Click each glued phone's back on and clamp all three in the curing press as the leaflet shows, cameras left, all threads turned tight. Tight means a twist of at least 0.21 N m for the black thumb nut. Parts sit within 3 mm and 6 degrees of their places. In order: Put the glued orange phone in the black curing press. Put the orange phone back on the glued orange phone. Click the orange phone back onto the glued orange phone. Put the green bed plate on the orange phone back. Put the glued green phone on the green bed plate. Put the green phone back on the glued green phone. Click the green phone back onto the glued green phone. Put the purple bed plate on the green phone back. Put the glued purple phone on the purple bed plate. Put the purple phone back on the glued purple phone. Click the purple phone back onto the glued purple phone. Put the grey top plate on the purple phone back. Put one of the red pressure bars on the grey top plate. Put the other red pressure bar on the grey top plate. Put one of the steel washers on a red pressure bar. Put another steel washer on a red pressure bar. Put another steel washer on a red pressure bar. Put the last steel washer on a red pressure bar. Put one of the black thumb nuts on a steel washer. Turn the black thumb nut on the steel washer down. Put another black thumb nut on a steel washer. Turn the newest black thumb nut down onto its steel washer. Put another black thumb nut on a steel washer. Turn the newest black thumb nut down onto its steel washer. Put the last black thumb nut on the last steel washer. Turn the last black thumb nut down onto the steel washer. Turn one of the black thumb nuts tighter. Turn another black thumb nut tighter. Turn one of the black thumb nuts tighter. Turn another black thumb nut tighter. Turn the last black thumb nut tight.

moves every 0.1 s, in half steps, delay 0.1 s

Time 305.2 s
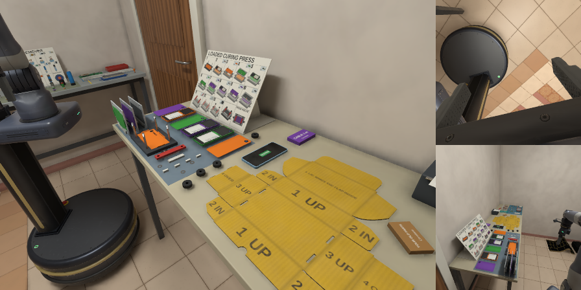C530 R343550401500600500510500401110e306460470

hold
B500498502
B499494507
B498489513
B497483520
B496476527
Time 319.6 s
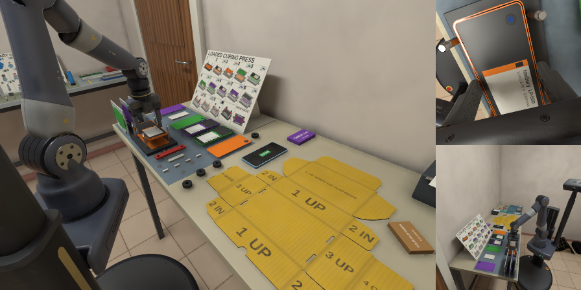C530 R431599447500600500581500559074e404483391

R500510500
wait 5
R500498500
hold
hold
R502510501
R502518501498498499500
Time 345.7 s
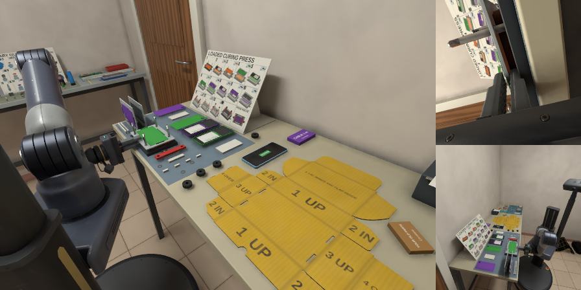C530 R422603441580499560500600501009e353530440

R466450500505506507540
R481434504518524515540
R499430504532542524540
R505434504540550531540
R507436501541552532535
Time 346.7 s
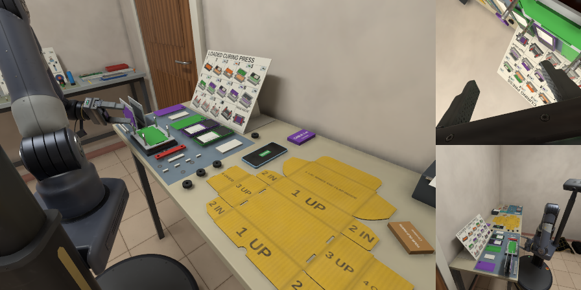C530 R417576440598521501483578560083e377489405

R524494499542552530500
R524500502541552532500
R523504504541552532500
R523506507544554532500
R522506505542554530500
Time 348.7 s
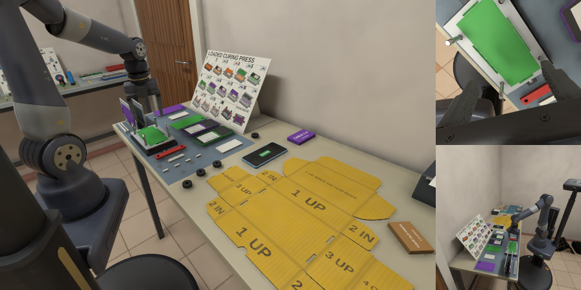C530 R434582443500600500596500528083e400480380

hold
hold
hold
R500502500
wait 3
R540506502500524500500
R580516505500548500500
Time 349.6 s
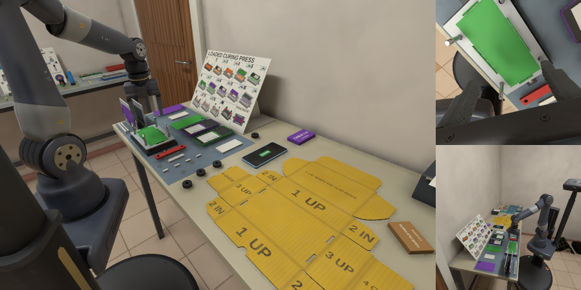C530 R434582443500600500596500528083e400480380

R597522506500558500500
R596520508501558498500
R594518506501556498500
R595520505500558500500
R597520506500558500500
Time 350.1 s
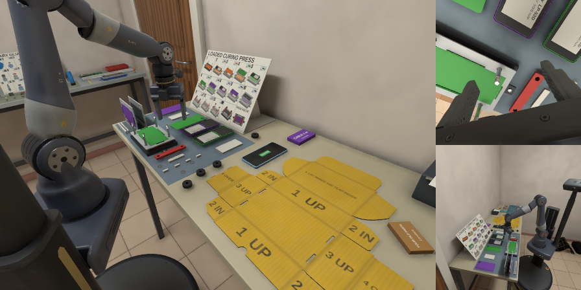C530 R457587445500600500598500479083e412484390

R596520508498558499500
R591522506500556497500
R587526505501552498500
R577534505501546498500
R563540503500538500500
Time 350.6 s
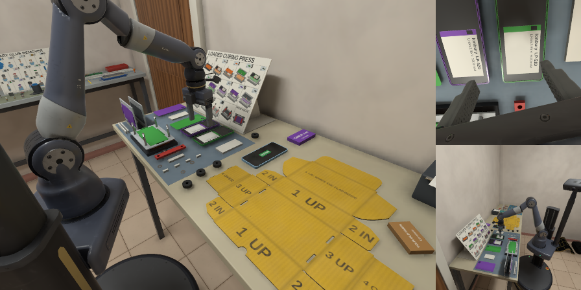C530 R483593446500600500573500432083e429491399

R536526501500522500500
R513508500
R500498500500500497500
hold
hold
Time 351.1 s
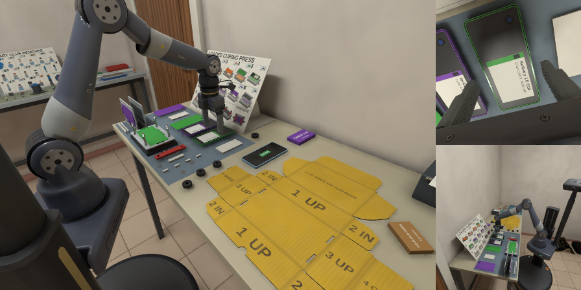C530 R492599447500600500559500419083e436496403

hold
hold
R497498500
hold
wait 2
R498520499
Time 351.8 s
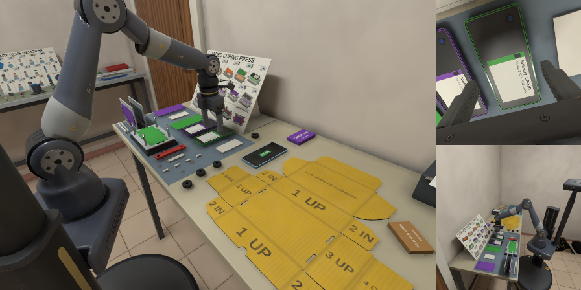C530 R492599447500600500559500420083e436496403

R497540497
R497542497
R498530499
R500514500
hold
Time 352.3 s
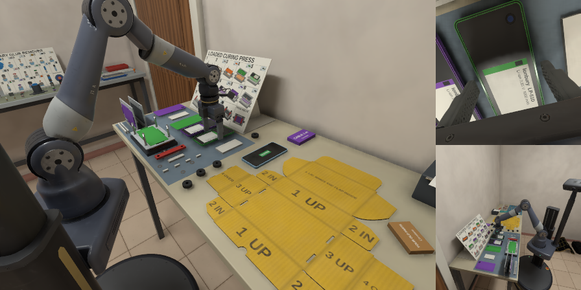C530 R491607447500600500559500420083e438499405

hold
R498500499500500500493
hold
R498498499500500500493
hold
R500498500501500498493
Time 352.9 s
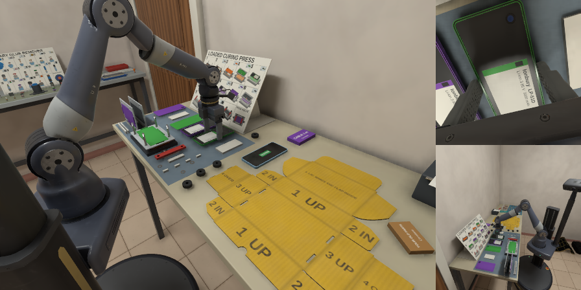C530 R491607447500600500559500420074e438499405

hold
R498498499500500500500
R498498499500500500504
hold
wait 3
R492456501500494500500
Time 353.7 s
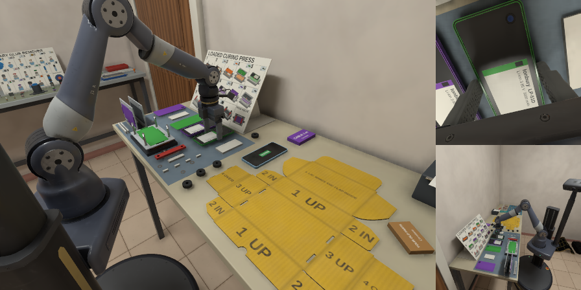C530 R491607447501600500559500420074e438499405

R479418500500484500500
R452414498500466500500
R424434496500446500500
R408452498500432500500
R403464500499428502500
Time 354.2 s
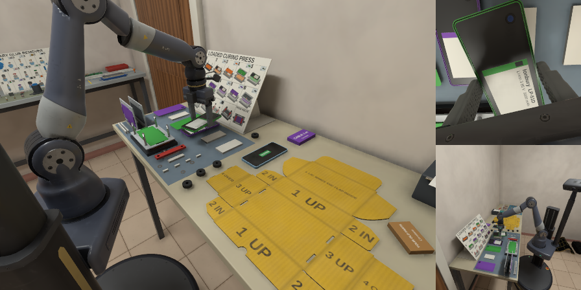C530 R479590447501600500581499442074e427490399

R401468500499426502500
R399470499500428500500
R399470499500428500500
R399468499499426502500
R402470498499428502500
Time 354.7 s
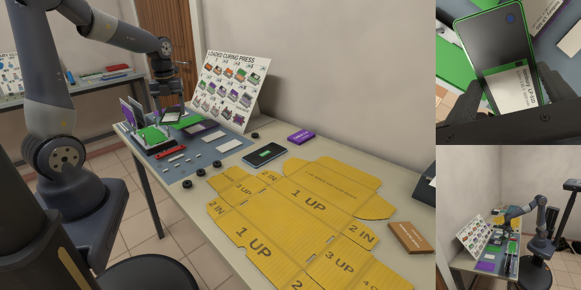C530 R452582447501600500600499508074e410483389

R406476499500430503500
R419504500500440503500
R438534500500454500500
R466554500500476500500
R489562501500492500500
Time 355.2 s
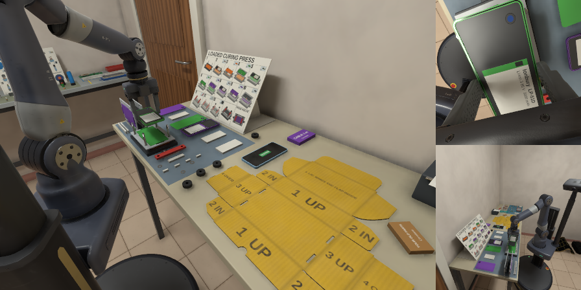C530 R431584447501600500581499558074e401481382

R500568500
R503562500
R501538498502500501500
R500510500
R500498500500500500500
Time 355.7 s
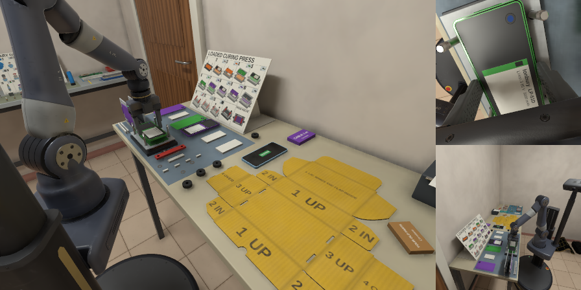C530 R430598447500600500580500560074e405483391

R500498500
R500500500
R501510498
R501518498
R501518498
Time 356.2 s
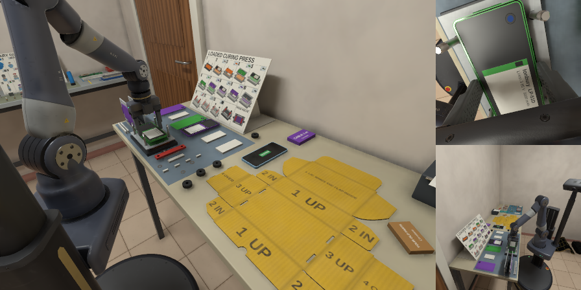C530 R431599447500600500580500560074e405483392

R500512500
R500506500
hold
hold
R501500498500500500510
R501500498500500500508
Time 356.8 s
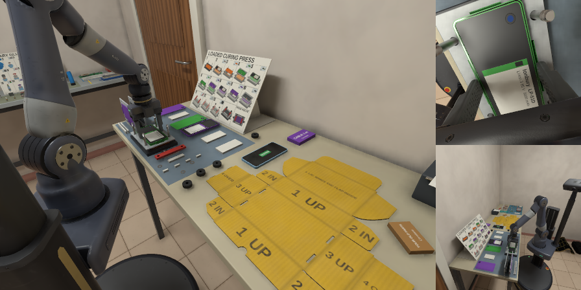C530 R431602447500600500580500560074e406484394

hold
R500500500
R502478501500502500500
R505440507500508500500
R516420519500524500500
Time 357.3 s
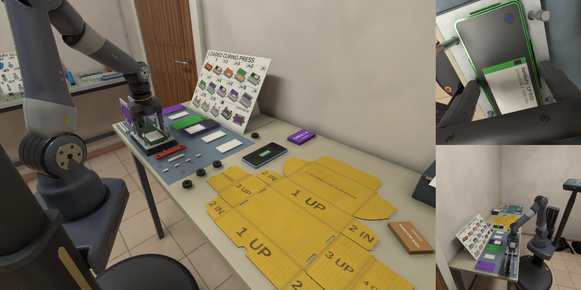C530 R431599448500600500581500558082e406483393

R530430539500544500500
R543454555500560500500
R549480563500570500500
R552498565500574500500
R552508565500574500500
